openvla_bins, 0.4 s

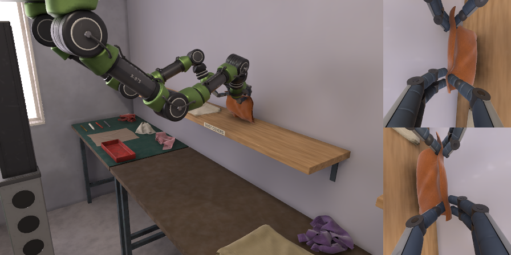R 251 -145 1397, 44 19 88, 43 -90 -2, 0, tips 0 -6 146, 12 10 148, -12 10 148. L 183 -179 1489, 87 40 27, -42 91 1, 0, tips 0 9 146, 12 -8 148, -12 -5 147. Base. Camera 1607, 0 -94 -33

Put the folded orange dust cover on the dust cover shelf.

114 142 123 125 127 132 0 128 128 128 128 128 128 128 128 128 114 142 124 126 126 133 0 128 128 128 128 128 128 128 128 128 128 128 128
